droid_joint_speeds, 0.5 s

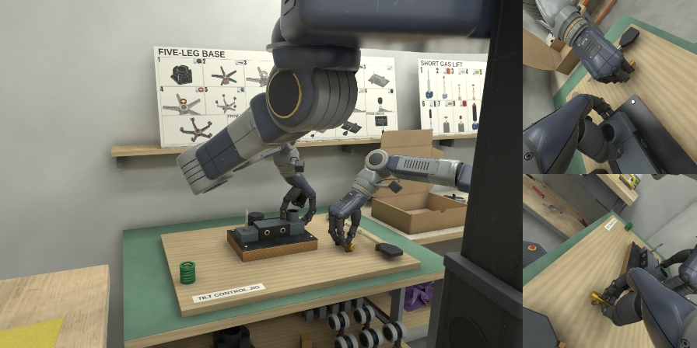R joints 26 48 -73 70 79 -74 -69, 464 -22 43, 0 -1 -100, -19 98 -1, 4, tips 15 36 124, 25 54 126, 6 55 126, -10 40 64, -21 39 57. L joints 30 61 -77 74 68 -74 -44, 535 106 93, 6 30 -95, -16 94 28, 55, tips 15 -12 124, 24 -82 126, 6 -82 126, -10 -40 66, -21 -39 60. Torso joints 606. Base. Camera -419 366 448, 96 -16 -22, -17 -99 1

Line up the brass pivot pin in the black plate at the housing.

[0.00, 0.00, 0.00, 0.00, 0.00, 0.00, 0.00, 1.00, 0.000, 0.000, 0.000, -0.001, -0.002, 0.000, 0.000, -0.003, 0.000, 0.000, 0.000, -0.008, 0.000, 0.001, -0.005, 0.22, 0.15, 0.09, 0.29, 0.16, -0.21, 0.08, 0.48, -0.001, -0.009, 0.000, 0.000, 0.005, 0.000, 0.000, 0.006, 0.000, 0.000, 0.000, 0.000, 0.000, 0.000, 0.000, 0.003, 0.000, 0.000, 0.000]
